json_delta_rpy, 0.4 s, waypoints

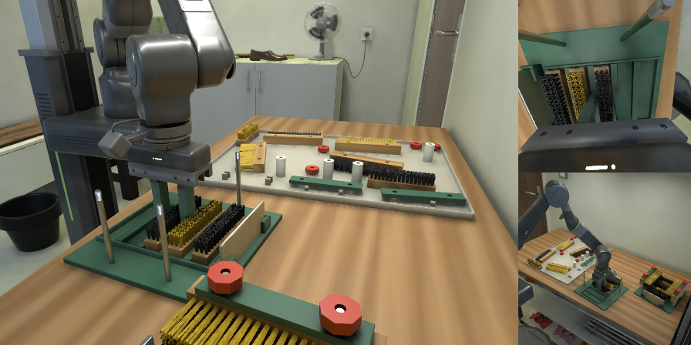R 422 -395 31, 0 0 -100, -100 9 0, 30. Base. Camera 693 -799 301, -30 88 -38, 95 32 -1

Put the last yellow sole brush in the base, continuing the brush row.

{"arm": {"position": {"x": -0.6, "y": 0.7, "z": 14.3}, "rotation": {"roll": 0.0, "pitch": 0.0, "yaw": 0.1}}}
